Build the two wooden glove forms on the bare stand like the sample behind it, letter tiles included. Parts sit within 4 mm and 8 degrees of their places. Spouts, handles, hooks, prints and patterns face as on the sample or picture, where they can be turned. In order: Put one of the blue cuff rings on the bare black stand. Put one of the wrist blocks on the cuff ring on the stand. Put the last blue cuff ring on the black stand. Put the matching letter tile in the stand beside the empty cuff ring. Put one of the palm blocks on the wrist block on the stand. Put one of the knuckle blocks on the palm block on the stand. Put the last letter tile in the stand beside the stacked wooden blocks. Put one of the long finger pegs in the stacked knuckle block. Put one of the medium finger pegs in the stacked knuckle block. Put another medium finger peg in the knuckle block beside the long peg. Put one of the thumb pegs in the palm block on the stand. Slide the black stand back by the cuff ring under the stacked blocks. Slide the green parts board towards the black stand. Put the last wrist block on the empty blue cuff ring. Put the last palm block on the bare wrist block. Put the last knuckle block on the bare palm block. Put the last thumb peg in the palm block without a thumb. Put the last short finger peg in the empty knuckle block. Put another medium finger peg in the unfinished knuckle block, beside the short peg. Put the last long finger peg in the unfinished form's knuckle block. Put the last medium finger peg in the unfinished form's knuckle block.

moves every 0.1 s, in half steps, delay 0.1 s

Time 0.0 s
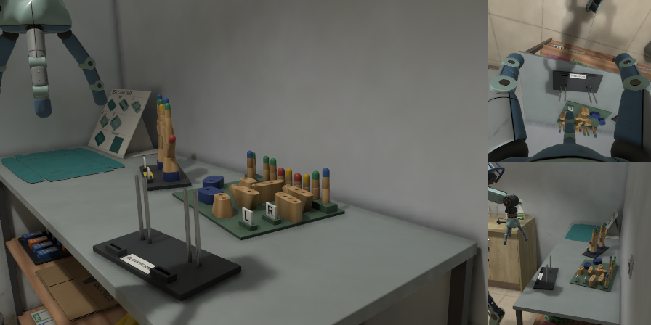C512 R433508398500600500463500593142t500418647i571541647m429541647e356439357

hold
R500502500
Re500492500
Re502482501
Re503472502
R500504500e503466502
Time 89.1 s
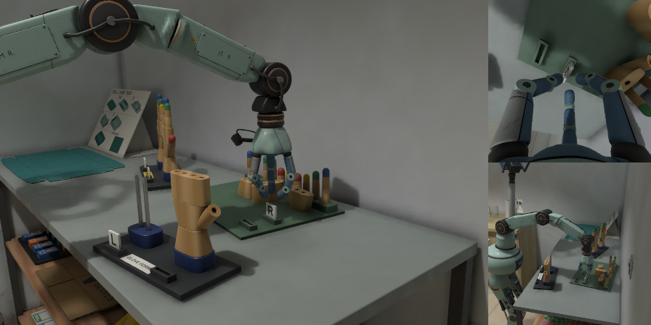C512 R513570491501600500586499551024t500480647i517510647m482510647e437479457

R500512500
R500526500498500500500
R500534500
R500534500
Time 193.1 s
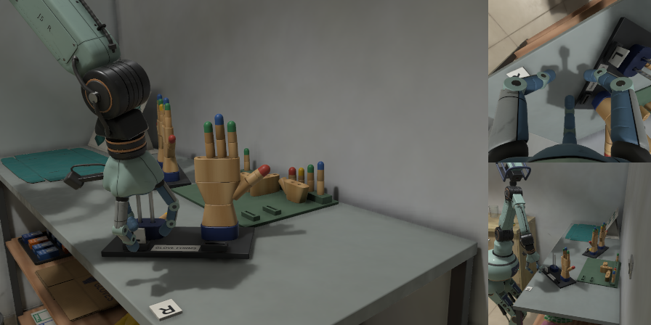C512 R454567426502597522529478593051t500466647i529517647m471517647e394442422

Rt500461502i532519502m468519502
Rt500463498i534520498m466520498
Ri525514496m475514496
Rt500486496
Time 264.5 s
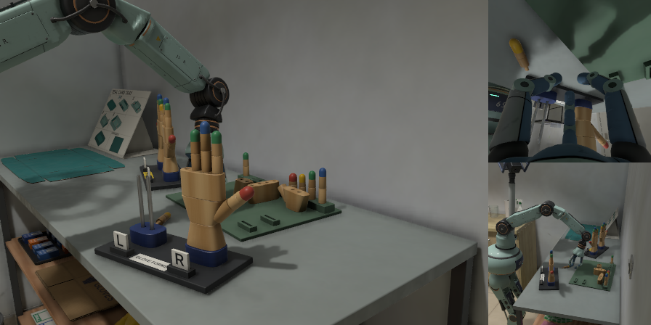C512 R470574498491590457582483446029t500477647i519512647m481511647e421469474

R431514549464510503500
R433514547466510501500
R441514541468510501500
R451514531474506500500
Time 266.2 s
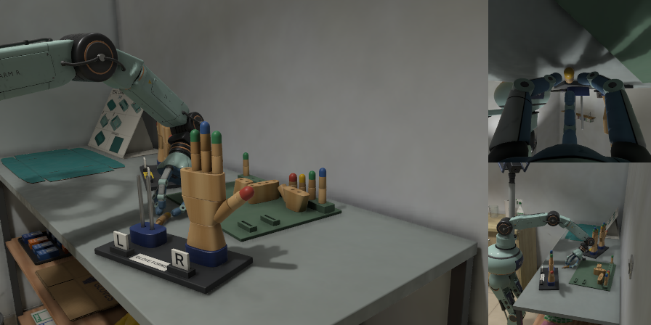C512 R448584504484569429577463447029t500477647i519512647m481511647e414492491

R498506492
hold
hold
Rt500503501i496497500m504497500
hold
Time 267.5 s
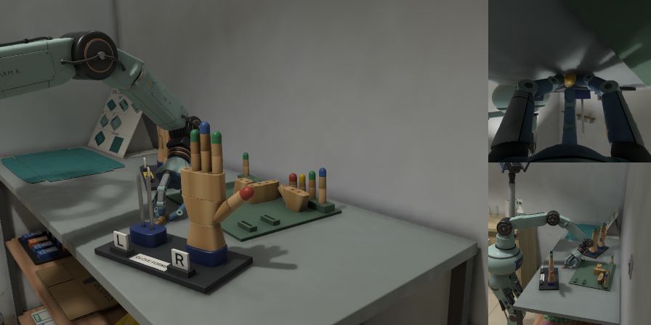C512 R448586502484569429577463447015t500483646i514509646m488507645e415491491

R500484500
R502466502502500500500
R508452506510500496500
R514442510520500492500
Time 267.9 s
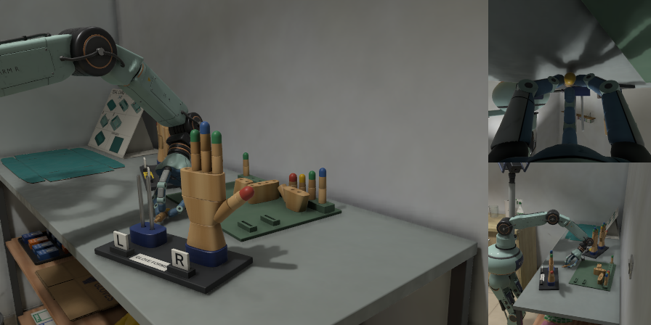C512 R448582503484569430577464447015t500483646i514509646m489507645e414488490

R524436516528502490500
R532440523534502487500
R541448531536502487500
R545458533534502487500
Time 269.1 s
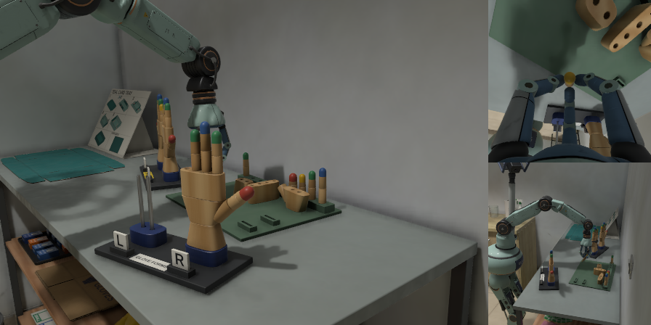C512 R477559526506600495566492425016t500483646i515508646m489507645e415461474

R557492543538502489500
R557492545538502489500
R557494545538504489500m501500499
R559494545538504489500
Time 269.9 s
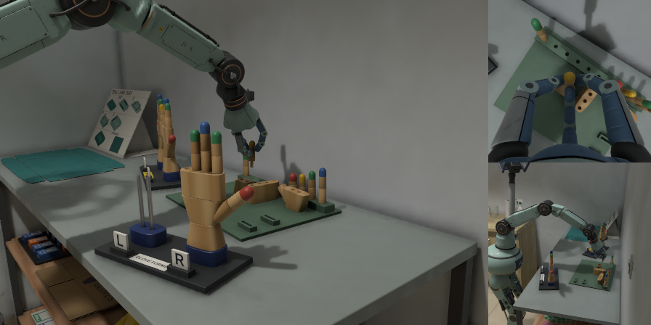C512 R503556546523585547564523427014t500483647i515508646m491506644e424468469

R541550531526502492500
R522558518516500496500
R508548508
R502528502i497496498m499500501
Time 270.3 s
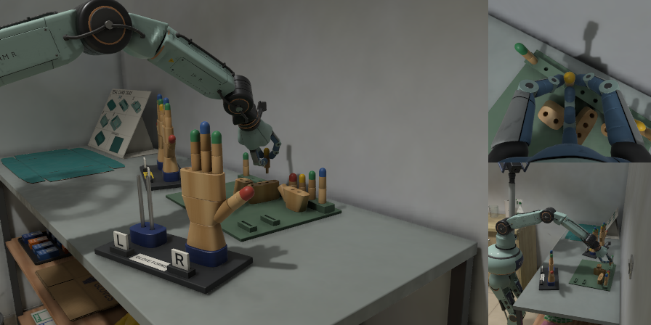C512 R512565553528573562565533432014t500483647i515508646m491506644e430480470

R500514500i498496498m498501501
hold
hold
hold
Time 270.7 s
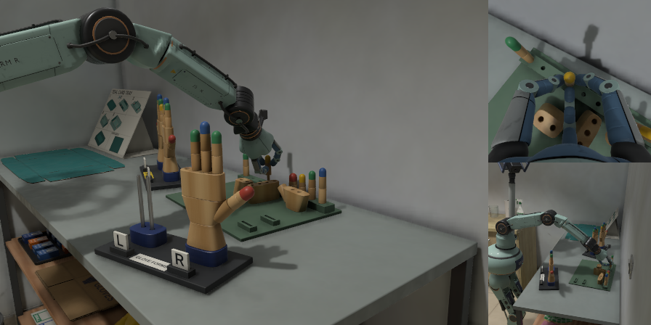C512 R512569554528573563565534432015t500483646i515508646m489506644e431483470

hold
R500506500
R500512500500500502500
R500514500
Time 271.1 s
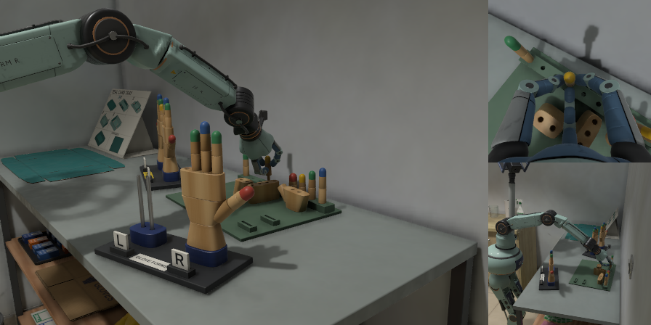C512 R512570554528573563565534432015t500483646i515508646m489507645e431484470

R500512500
R500512500
R500512500
R500510500
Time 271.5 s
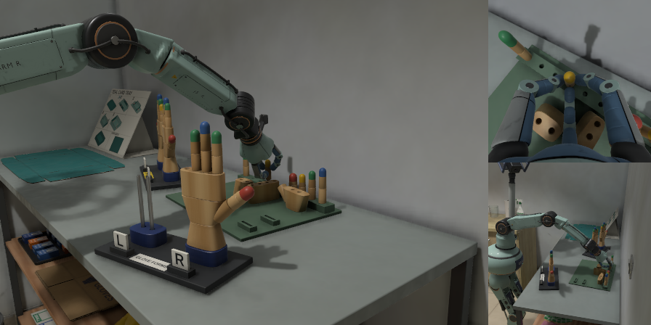C512 R512573554527573563565534432015t500483646i515508646m489507645e432486471

R500510500
R500510500
R500510500
hold
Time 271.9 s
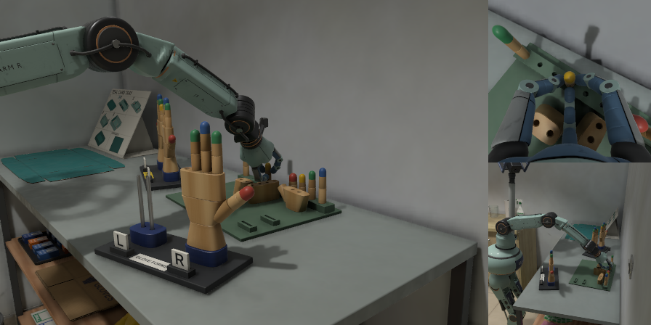C512 R512575554527573563565534432015t500483646i515508646m489507645e432487471

hold
hold
Rt500503499i497497499
hold
hold
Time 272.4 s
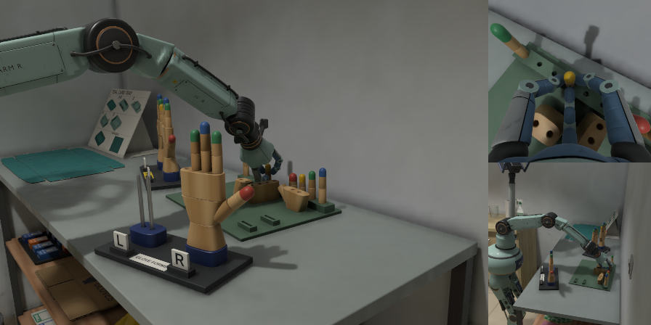C512 R512575554527573563565534432015t500483647i515509646m489507645e432488471

Rt500501499i498498499
Rt500499500i500499500
Rt500498500i502501500m498501500
Rt500496500i504502500m496502500
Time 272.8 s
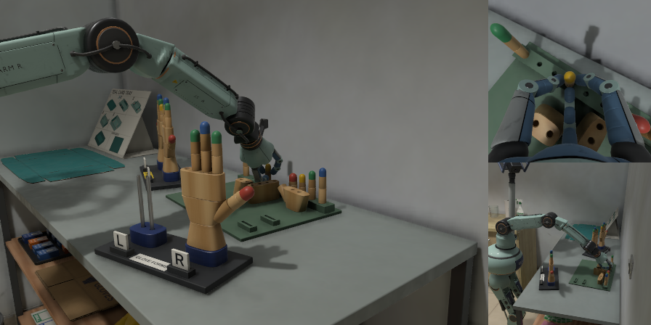C512 R512575554527573563565534432016t500482647i515509647m489507645e432488471

Rt500494500i506503500m494504501
Ri504502500m494504501
Rt500497500m495503502
hold
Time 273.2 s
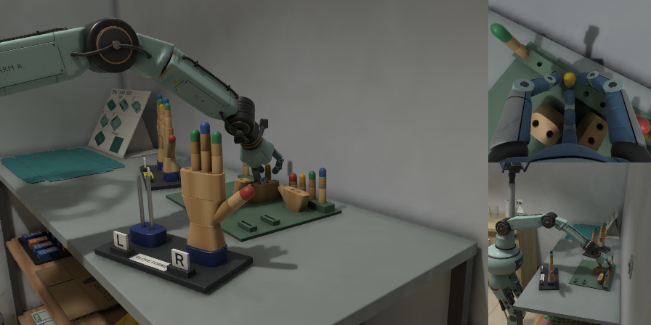C512 R512575554527573563565534432028t500477647i520512647m483510645e432488471

R498494496m498501501
R496482492
R496466488498500500500
R494452484496498498500m499500500
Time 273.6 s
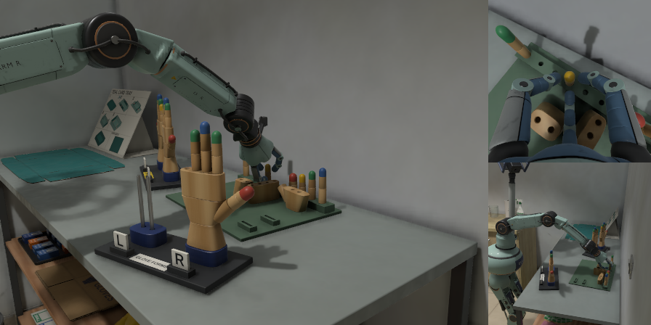C512 R512573553527573563565534432030t500476647i520512647m481511647e432486470

R492454488490494492500
R490468496480488484500
R490484502474486480500t500501500i499500500
R494488504474486478500
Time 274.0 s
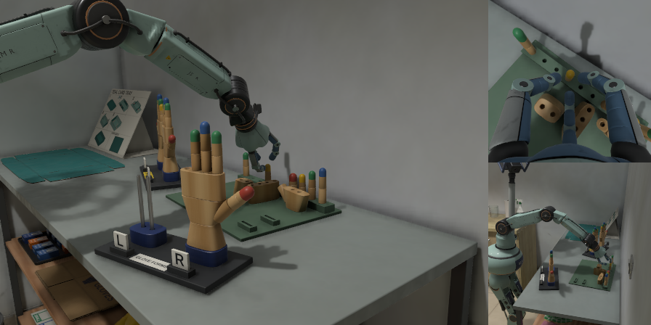C512 R510565550530577557572521433031t500476647i520512647m480511647e429477470

R494488506474484478500
R494488504472484480500m501500500
R494490506472484482500
R494490506472484482500
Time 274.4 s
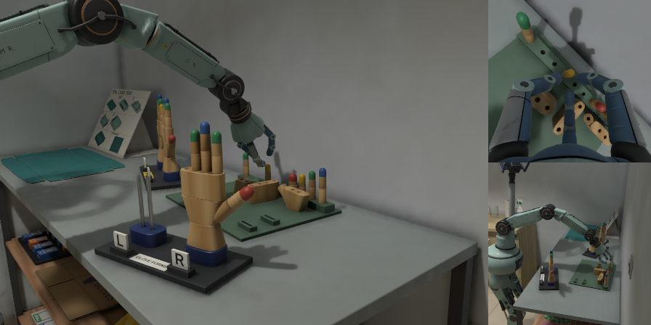C512 R509562551536582544581497441030t500477647i520512647m480511647e425474473

R494492506472484482500
R498496506474484484500
R500502506480488490500
R504508506490494494500
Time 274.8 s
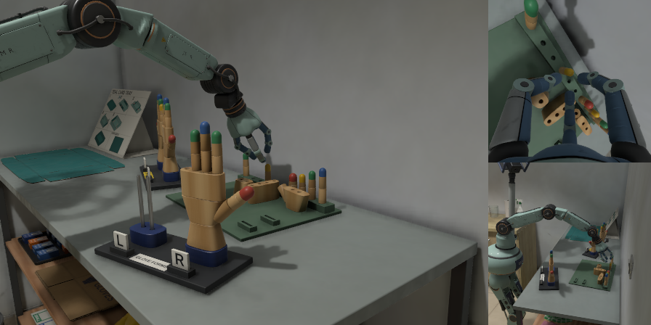C512 R508561552541585533585478452029t500477647i520512647m481511647e422476477

R504510504
hold
hold
hold
hold
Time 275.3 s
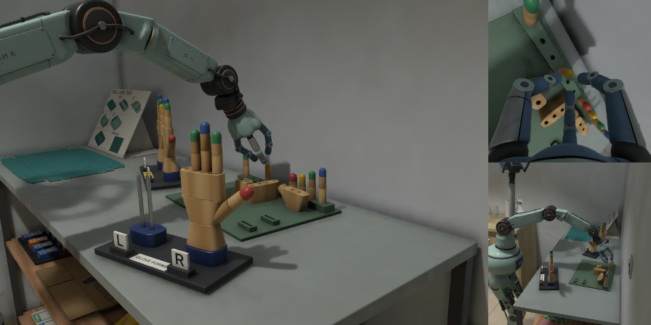C512 R509562553542585531586474456029t500477647i520512647m481511647e422478479

hold
R506512504
R512524508
R514532510
R516530512498500500500
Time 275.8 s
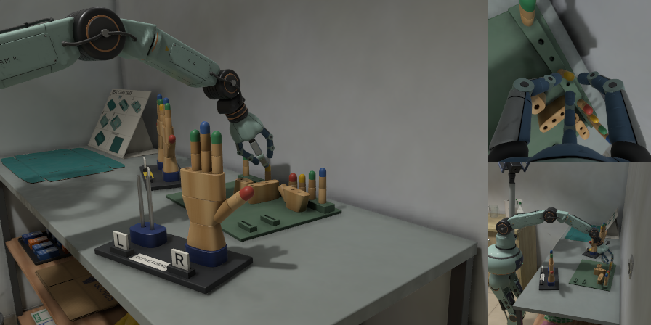C512 R510565554542586531586474456029t500477647i520512647m481511647e423482479

R512524508
R508516506
hold
R500504500
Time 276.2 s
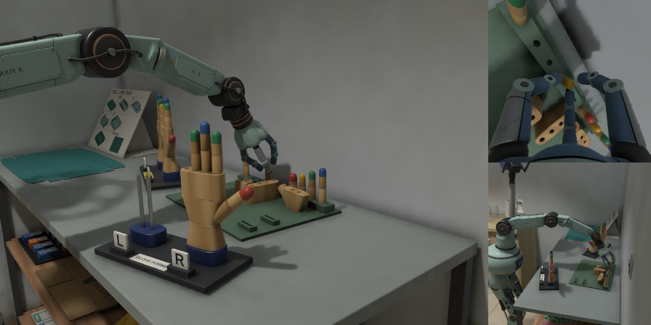C512 R513570556542586530586474456029t500477647i520512647m481511647e425490481

hold
R500500500t500506500i495497500m505497500
Rt500504499i498498499m502499499
Rt500505498i494496497m506496497
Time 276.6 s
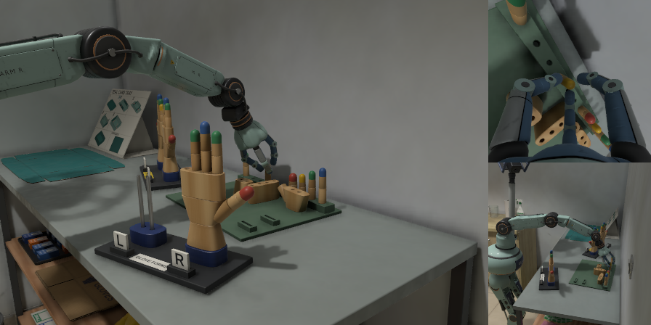C512 R513571556542586530586473456025t500480647i518511647m482510647e425491481

Rt500505500i496497500m504497500
Rt500503501i497499501m502498501
Ri498499501m501499501
Rt500498500i501501500m503498500
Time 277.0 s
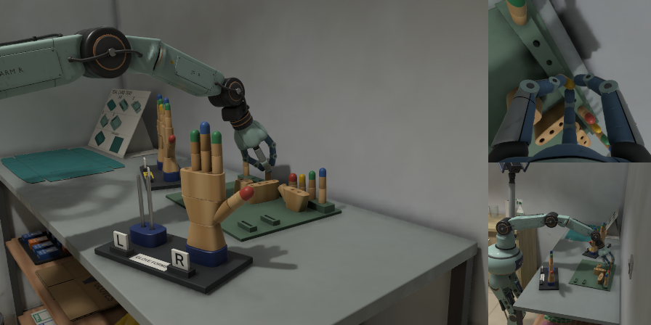C512 R513570556542586530586473456016t500485647i514508647m486508646e425491481

Rm504498500
Rt500502500i499499500m501500500
Rt500506498i493496497m504498497
Rt500507498i491495497m505497497
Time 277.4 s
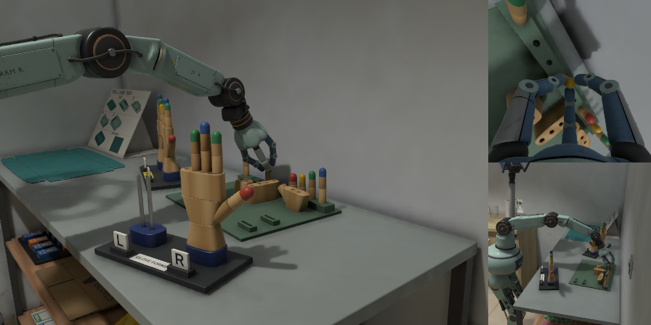C512 R513570556542586530586473456016t500484647i515509647m488507647e425491481

Rt500506497i491495496m507496496
Rt500506497
Ri492495496
hold
R500498500t500508497i489493494m510495495
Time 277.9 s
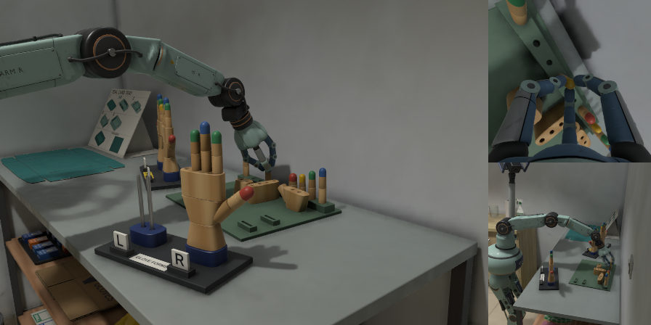C512 R512571556542586530586474456013t500486646i513508646m488506646e425491481

R500484500t500514493i482489488m517491489
R500468500t500519489i476485483m523488484
R500454500t500519489m523488484
R500442496t500519489i476485483
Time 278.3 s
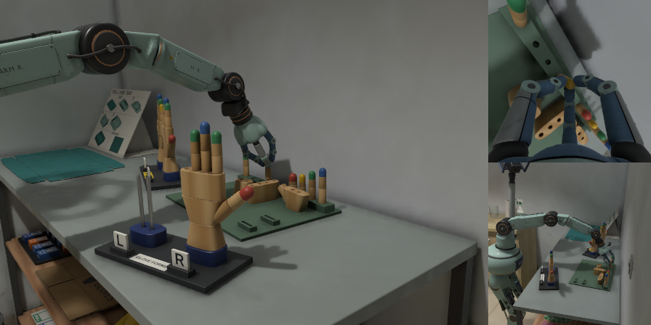C512 R512566556542586530586473456011t500487646i512508646m489506645e425489481

R494428482t500520489i475485482m523487483
R487414464500502502500t500520488i474484481m524487482
R477420440t500522487i473483479m526486481
R471436422500504502500t500523486i472482477m527486479
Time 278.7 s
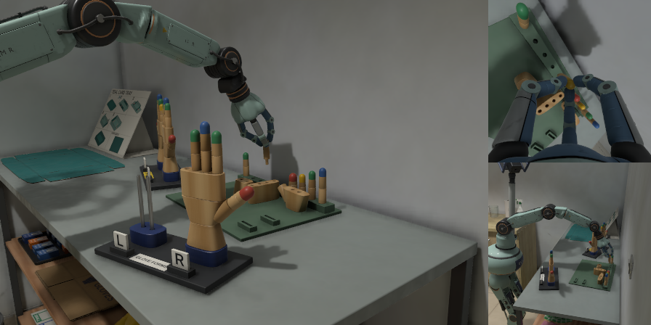C512 R511550550542586530585474455010t500487646i512508646m489506645e422475477

R464452409498506502500t500523485i471482476m528485478
R464468401498506504500
R462476399498504504500
R462478399498504504500
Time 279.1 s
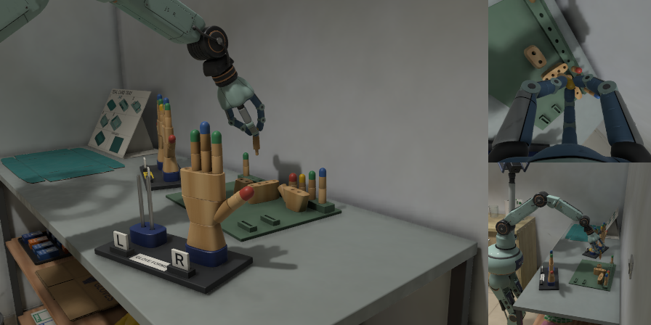C512 R503540530542586528584475452010t500487645i512508646m490506645e415452465

R462478401498506504500
R464480399496506502500t500523485
R464480399496506502500i470481475
R464480401498506504500
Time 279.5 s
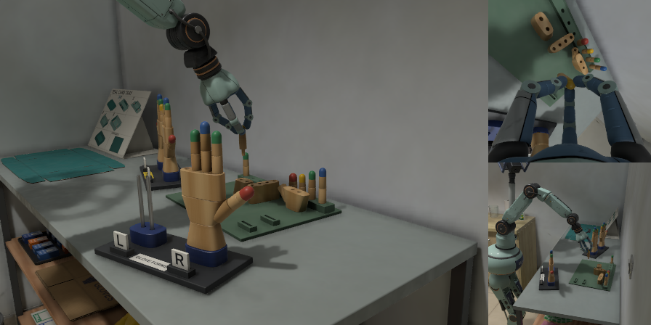C512 R494535507542587525583475449010t500487645i512508646m489506645e406437452

R464480399498506504500
R464480399
R464478399498504502500
R462478397496506504500
